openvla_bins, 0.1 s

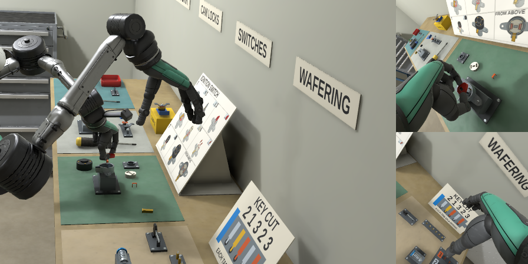R -64 -29 1375, -7 95 31, 90 -8 43, 96, tips 15 -12 123, 21 106 124, 4 106 125, -13 107 122, -28 104 102. L -256 76 1887, -5 94 34, -25 32 -91, 8, tips 18 -30 106, 18 -62 108, 6 -45 64, -10 -42 57, -22 -41 52. Base. Camera 762, 7 -95 -31

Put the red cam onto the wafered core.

128 128 128 128 128 128 255 128 128 128 128 128 128 128 128 128 128 128 128 128 128 128 126 131 131 128 122 125 12 128 128 128 128 128 128 128 128 128 128 128 128 128 128 128 128 128 128
